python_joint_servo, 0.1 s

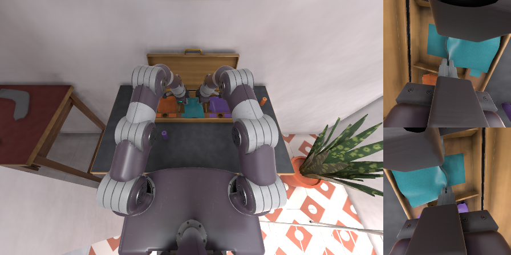R joints -11 54 16 67 20 27 -98, 611 -51 868, 26 21 -94, 96 0 26, 2. L joints -12 66 -10 83 20 25 -97, 606 38 867, 25 -20 -95, -97 1 -25, 3. Torso joints 718. Base. Head 0 60. Camera 11 0 1577, 50 0 -87, 0 -100 0
right.servo_j([-0.185, 0.943, 0.281, 1.171, 0.352, 0.469, -1.704])
right.gripper.move(0.002)
left.servo_j([-0.212, 1.160, -0.171, 1.445, 0.356, 0.439, -1.698])
left.gripper.move(0.003)
torso.move(0.718)
base.move(0.000, 0.000, 0.000)
head.move(-0.001, 1.046)

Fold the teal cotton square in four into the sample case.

right.servo_j([-0.177, 1.073, 0.230, 1.032, 0.327, 0.495, -1.686])
right.gripper.move(0.000)
left.servo_j([-0.206, 1.275, -0.192, 1.278, 0.312, 0.483, -1.652])
left.gripper.move(0.006)
head.move(-0.002, 1.044)
